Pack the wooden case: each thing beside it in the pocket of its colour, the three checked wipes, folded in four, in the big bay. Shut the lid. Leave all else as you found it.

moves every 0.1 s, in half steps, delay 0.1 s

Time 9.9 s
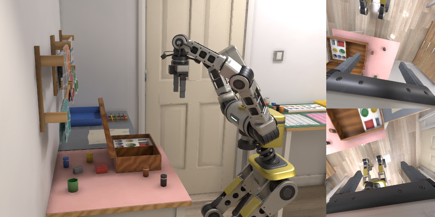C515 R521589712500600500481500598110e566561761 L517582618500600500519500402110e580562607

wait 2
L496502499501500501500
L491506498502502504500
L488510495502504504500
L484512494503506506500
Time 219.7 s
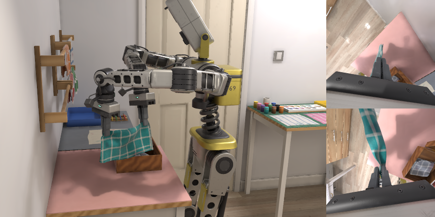C515 R484614594512597479434523572008e463550675 L449614562500600502433498574002e517553535

R534558460487524488500 L507558490490524493500e486512506
R530552465490522491500 L507552493490522496500e486512506
R524544468491518492500e509520478 L505544494491520498500
R517532475491514495500e508510483 L504532496494514497500
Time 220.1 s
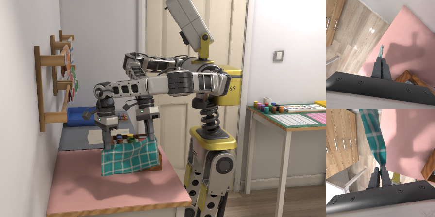C515 R491625586515594469449534579007e464557670 L450625560504600495447506584002e514555537

R512522484493510496500e504510490 L504522498496510499500
R508512491497506497500e501512496 L501512499497506500500
R504506496e503506494 L501506499499502499500
hold
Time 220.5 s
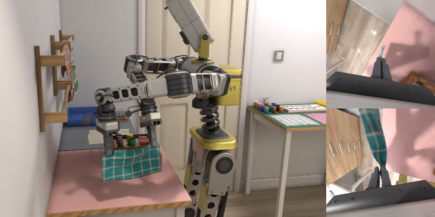C515 R493629583515593466454537581007e465559669 L451629560504600492451509587002e513556537

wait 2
L500500500
R499506499499502499500 L500506500500502500500
R500518497 L499518501499504499500
R501530499497502497500 L499530504497504497500
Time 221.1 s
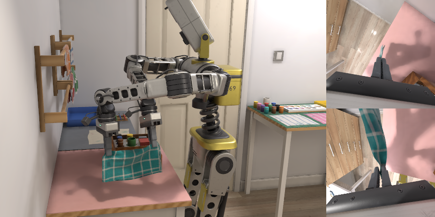C515 R492630583516592465455538581007e465560669 L451630560505600492452509587002e513557537

R501538499496504496500 L499540504496504499500
R501546499496504496500 L496546504494504497500
R501552499496504496500 L496552507494504497500
R497554503496504496500 L495556512494506497500
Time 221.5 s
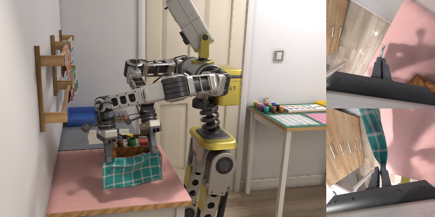C515 R493639582517591462458541581007e465567669 L450639561506599488455513588002e509561540

R495552509497504497500 L492554515496504499500
R492548515e498522509 L490548520496504499500
R490544520501502499500e496516510 L488542525
R487540526503502500500 L486540528
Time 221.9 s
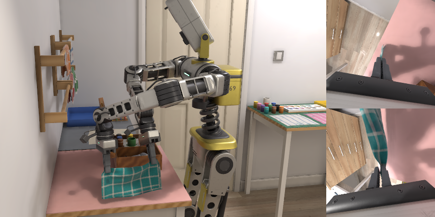C515 R492650585518590461461543581007e464573671 L449650564508599485458517589002e503567544

R486536530504500501500 L486538530499500499500
R484534532506500503500 L484534532e469516534
R484536532507500504500 L486534533
R484534532507500504500 L484534532499500501500
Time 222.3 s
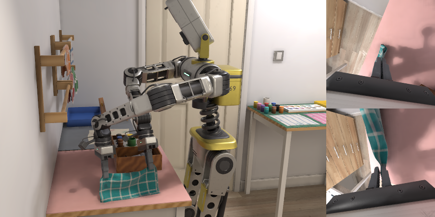C515 R488658591517592464461540583007e463576674 L445658571508598484458518589002e497571551

R484534532507500504500 L484534532497500500500
R486534530506500503500 L484532532
R484536532506500503500 L484534532
R486534530507500504500 L486534530497500500500
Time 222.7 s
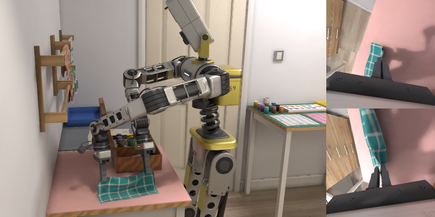C515 R485666598515594468460535585007e462578677 L442666578508598483458519589002e493577559

R486532530507500504500 L486532530
R486530528506500503500e499504504 L486530528
R486526528506500503500 L487526526
R488522525 L488522525
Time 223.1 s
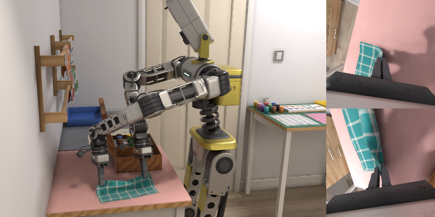C515 R482673605512595473459530586007e462580678 L439673585509598482458520588002e489583567

R490522523504500501500 L490520523
R490518520 L490518520
R492514517501500501500 L492516517
R495512514501500501500 L494512513
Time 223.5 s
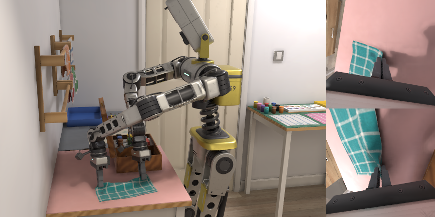C515 R480677610511596475459528587007e461582680 L437677590509598482458520588002e488587573

R496508510 L493508510
R497504506 L497504506
R499502501 L499502504
R499502501
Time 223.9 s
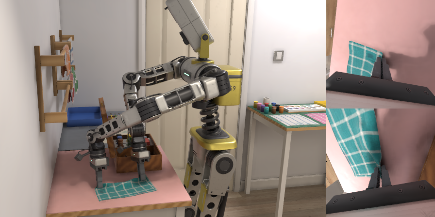C515 R479679612511596476459527587007e461582681 L436679592508598482458520588002e488588575

hold
hold
hold
R500500500501500501518 L500500500499500499523
R500498500503500500524 L500498500499500499529
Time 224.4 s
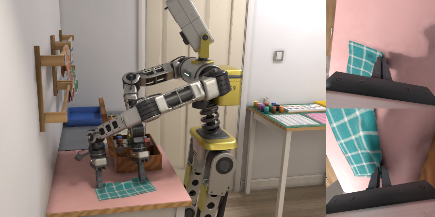C515 R479679612511596476459527587007e461582681 L436679592508598481458520588002e488588576

R501496499 L500498500
R500496503500498500506 L499494499500500500505
R501488501 L499488499
R500482500501498501500 L501482499
